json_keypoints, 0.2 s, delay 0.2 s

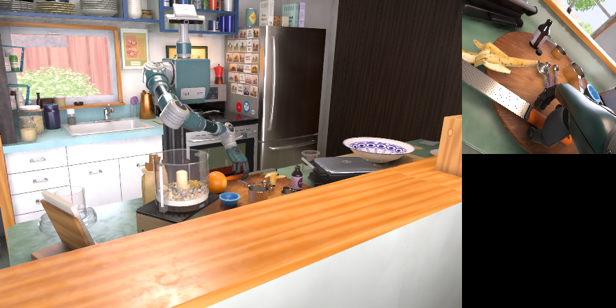R 401 115 42, -1 0 -100, 100 6 -1, 44, tips 15 17 124, 24 76 125, 6 76 125, -10 40 66, -21 39 59. Base. Camera 1763 -794 612, -81 51 -27, 53 85 1
{"arm": {"points": [401.9, 114.6, 161.6, 369.3, 112.9, 41.8, 432.8, 116.8, 41.3], "thumb": [15.1, 17.3, 124.3], "index": [23.8, 75.9, 125.4], "middle": [6.0, 75.9, 125.2], "ring": [-10.0, 40.1, 65.7], "little": [-21.2, 39.3, 59.2]}, "base": [0.0, 0.0, 0.000]}

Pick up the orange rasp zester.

{"arm": {"points": [401.7, 114.8, 161.4, 374.9, 113.4, 41.6, 427.1, 116.6, 41.3], "thumb": [15.1, 24.7, 124.2], "index": [23.8, 67.7, 125.4], "middle": [6.0, 68.0, 125.2], "ring": [-10.0, 40.1, 65.2], "little": [-21.3, 39.3, 59.6]}}
